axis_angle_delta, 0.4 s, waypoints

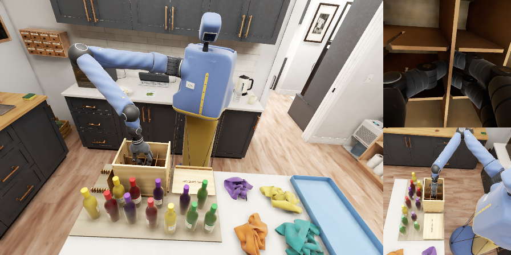R 641 -142 176, -2 15 -99, -35 93 15, 0, tips 0 -11 175, 15 10 177, -15 10 178. Base. Camera 1250 305 1016, -77 -22 -59, -34 94 9

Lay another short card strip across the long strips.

position: 0.1 0.0 0.0; rotation: 0.68 0.72 0.12 0.1; gripper: 0.3; thumb: 0.0 -0.3 0.0; index: 0.0 0.3 0.0; middle: 0.0 0.3 0.0
base: 0.0 0.0 0.0
